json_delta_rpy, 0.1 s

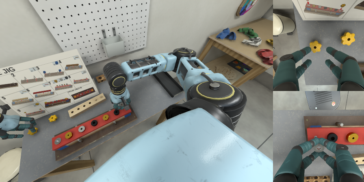R 336 -138 115, 2 1 -100, 20 98 1, 0, tips 19 -4 131, 19 8 131, -19 7 130, -19 -5 129. L 552 300 64, -2 0 -100, -22 -98 1, 35, tips 19 26 131, 19 -26 131, -19 -26 131, -19 26 131. Base. Camera 109 -46 577, 43 -37 -82, -64 -76 0

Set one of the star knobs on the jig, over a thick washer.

{"right": {"position": {"x": -0.7, "y": -0.6, "z": -1.2}}, "left": {"position": {"x": 0.3, "y": 1.1, "z": -1.4}}}
